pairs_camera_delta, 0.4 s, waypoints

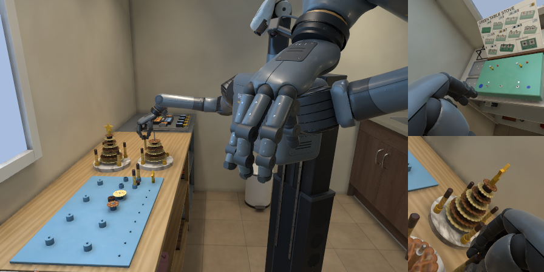R -323 3 1504, -5 95 30, -97 2 -23, 5, tips 17 36 123, 25 59 124, 6 55 125, -13 41 60. L 82 17 346, -1 95 30, 73 -20 66, 96, tips 17 13 122, 29 -106 123, 6 -107 125, -18 -107 121. Base. Camera 596, 1 -95 -30

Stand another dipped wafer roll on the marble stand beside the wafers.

R: position x=+8 y=+7 z=+4 rotation rx=-0.2 ry=-0.5 rz=+1.5 grip=-5 thumb thumb_x=+1 thumb_y=+5 thumb_z=-2 index index_x=+0 index_y=-3 index_z=-1 middle middle_x=+0 middle_y=-2 middle_z=-1 ring ring_x=+0 ring_y=+0 ring_z=+1 | L: position x=+0 y=+0 z=+0 | base forward=+0 left=+0 turn_left=+0.0
